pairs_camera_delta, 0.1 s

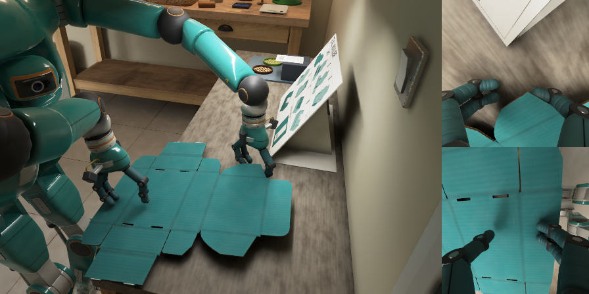R -221 120 803, 22 84 50, -95 6 32, 70, tips 0 -44 146, 12 43 147, -12 43 147. L 92 62 925, 6 83 55, 59 41 -69, 48, tips 0 33 130, 12 -32 130, -12 -32 131. Base. Camera 1383, 2 -82 -57

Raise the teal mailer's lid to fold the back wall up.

R: position x=+1 y=-7 z=-9 rotation rx=-0.1 ry=+0.0 rz=+0.0 grip=-1 thumb thumb_x=+0 thumb_y=+0 thumb_z=+0 index index_x=+0 index_y=-1 index_z=+0 middle middle_x=+0 middle_y=-1 middle_z=+0 | L: position x=+0 y=+0 z=+0 rotation rx=+0.0 ry=+0.0 rz=+0.1 grip=+1 thumb thumb_x=+0 thumb_y=+1 thumb_z=+0 index index_x=+0 index_y=+0 index_z=+0 middle middle_x=+0 middle_y=+0 middle_z=-1
